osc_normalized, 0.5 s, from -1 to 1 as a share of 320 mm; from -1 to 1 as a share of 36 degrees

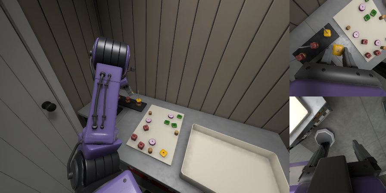R 374 -403 356, 0 0 -100, 0 -100 0, 94. L 380 640 198, 35 -14 -93, -35 -94 1, 34. Base. Head 55 36. Camera 100 71 620, 46 66 -59, 82 -58 0

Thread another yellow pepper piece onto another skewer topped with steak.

[0.000, 0.000, 0.000, 0.000, 0.000, 0.000, -1.00, 0.067, 0.269, -0.013, -0.006, 0.003, 0.311, 0.34, 0.000, 0.000, 0.000, 0.000, 0.000]
